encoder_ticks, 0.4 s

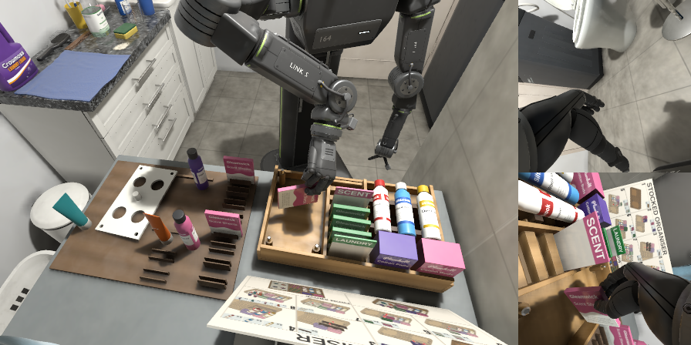R joints 114 39 -135 120 50 -76 87, 503 -234 897, -3 -42 -90, 100 -8 0, 6, tips 13 30 104, 20 48 105, 5 49 105, -8 33 52, -17 33 47. L joints 13 13 -107 20 66 -54 135, 83 319 392, -47 -15 -87, 25 -97 3, 81, tips 13 10 103, 18 -89 104, 3 -90 105, -11 -90 102, -24 -88 86. Torso joints 683. Base. Camera 853 -417 1428, -62 12 -78, 24 97 -4
3340,2487,516,3408,2612,1182,3041,6,13,30,104,20,48,105,5,49,105,-8,33,52,-17,33,47,2199,2198,830,2280,2794,1433,3589,81,13,10,103,18,-89,104,3,-90,105,-11,-90,102,-24,-88,86,683,0,0,2048

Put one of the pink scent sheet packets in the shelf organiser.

3401,2615,567,3496,2610,1250,3089,0,14,40,101,19,43,104,5,45,103,-8,33,49,-17,33,45,2200,2200,829,2285,2792,1432,3593,81,13,10,103,18,-89,104,3,-90,105,-11,-90,102,-24,-88,86,683,0,0,2048
